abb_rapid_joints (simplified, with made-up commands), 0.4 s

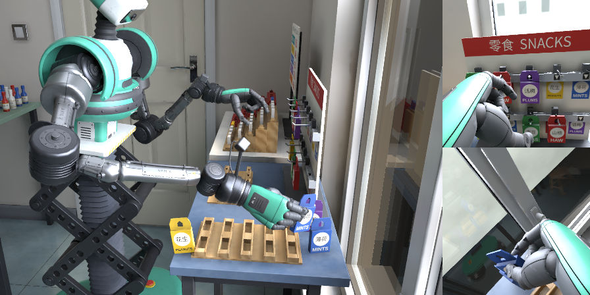R joints 25 67 -37 99 6 -23 146, 615 -352 137, 69 60 -41, 61 -78 -11, 2, tips 15 34 124, 16 60 125, 6 43 72, -10 40 64, -21 39 57. L joints 7 12 -23 137 -13 -61 58, 497 67 242, 59 -45 -67, -81 -36 -47, 39, tips 15 -9 125, 15 -84 126, 6 -43 74, -10 -40 66, -22 -40 59. Torso joints 255. Base. Camera 528 -1213 583, -11 94 -33, 99 11 0
T_ROB_R: MoveAbsJ [25.0,67.4,-36.6,98.9,6.3,-23.5,146.1], v10, fine, tool0;
T_ROB_R: g_MoveTo 2.5;
T_ROB_R: Set_thumb [15.0,34.2,124.0];
T_ROB_R: Set_index [15.9,60.1,125.0];
T_ROB_R: Set_middle [6.1,43.3,72.3];
T_ROB_R: Set_ring [-9.5,39.9,64.0];
T_ROB_R: Set_little [-21.1,39.5,57.4];
T_ROB_L: MoveAbsJ [7.0,11.9,-23.3,136.6,-13.4,-60.8,58.1], v10, fine, tool0;
T_ROB_L: g_MoveTo 39.4;
T_ROB_L: Set_thumb [14.7,-9.3,124.6];
T_ROB_L: Set_index [14.5,-84.2,125.5];
T_ROB_L: Set_middle [6.4,-43.2,73.7];
T_ROB_L: Set_ring [-9.8,-40.0,65.7];
T_ROB_L: Set_little [-21.5,-39.5,59.0];
Set_torso [255.1];
Set_base [0.0,0.0,0.0];

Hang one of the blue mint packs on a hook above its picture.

T_ROB_R: MoveAbsJ [-5.1,71.2,-6.5,119.3,10.6,-22.9,151.1], v400, fine, tool0;
T_ROB_R: g_MoveTo 0.0;
T_ROB_R: Set_thumb [17.0,48.2,120.0];
T_ROB_R: Set_index [17.3,48.0,121.1];
T_ROB_R: Set_middle [6.6,43.3,67.7];
T_ROB_R: Set_ring [-9.5,40.0,59.3];
T_ROB_R: Set_little [-21.0,39.6,54.6];
T_ROB_L: MoveAbsJ [7.2,11.6,-49.1,123.3,-57.9,-67.0,92.9], v300, fine, tool0;
T_ROB_L: g_MoveTo 39.9;
T_ROB_L: Set_thumb [14.8,-8.9,124.5];
T_ROB_L: Set_index [14.5,-84.3,125.5];
T_ROB_L: Set_middle [6.5,-44.0,73.2];
T_ROB_L: Set_ring [-9.8,-40.0,65.8];
T_ROB_L: Set_little [-21.3,-39.4,58.5];
Set_base [0.1,0.1,0.0];
